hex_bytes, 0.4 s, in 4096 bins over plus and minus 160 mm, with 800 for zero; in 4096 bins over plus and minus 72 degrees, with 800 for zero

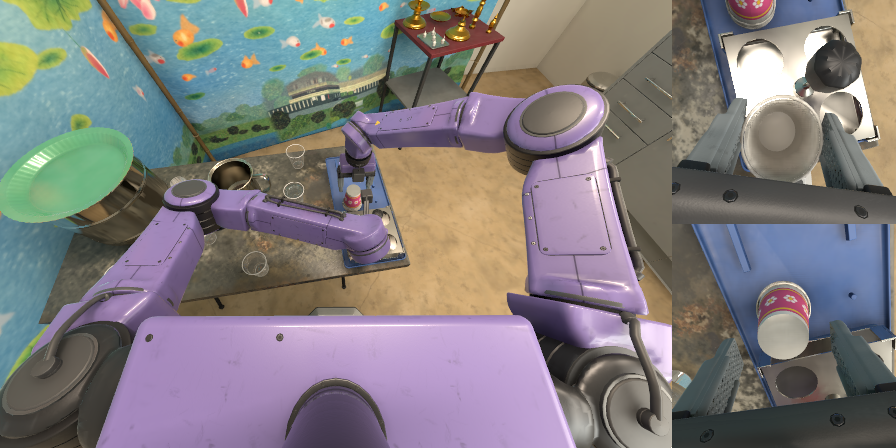R 59 584 429, 0 100 0, 100 0 7, 77. L 80 568 259, 12 88 46, 97 0 -24, 63. Base. Head 0 63. Camera 697, 0 89 45, 100 0 0

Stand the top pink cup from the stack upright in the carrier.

7F77F4A127FF7FB7262EF7747F88DF8008147E0580800800800800800
